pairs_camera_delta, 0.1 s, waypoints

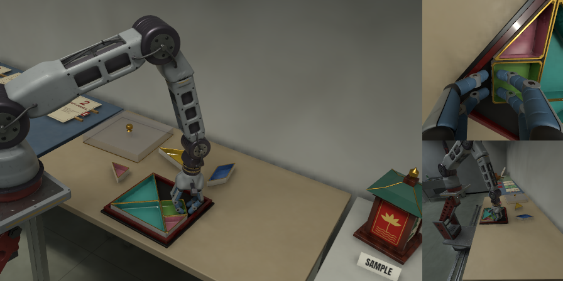R -88 226 1563, -16 86 49, -96 -2 -27, 13, tips 18 -14 146, 18 14 146, -18 14 146, -18 -15 146. Base. Camera 1027, 9 -86 -51

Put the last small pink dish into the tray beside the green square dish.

position x=+1 y=-13 z=-8 grip=-1 thumb thumb_x=+0 thumb_y=+0 thumb_z=+0 index index_x=+0 index_y=+0 index_z=+0 middle middle_x=+0 middle_y=+0 middle_z=+0 ring ring_x=+0 ring_y=-1 ring_z=-1 | base forward=+0 left=+0 turn_left=+0.0
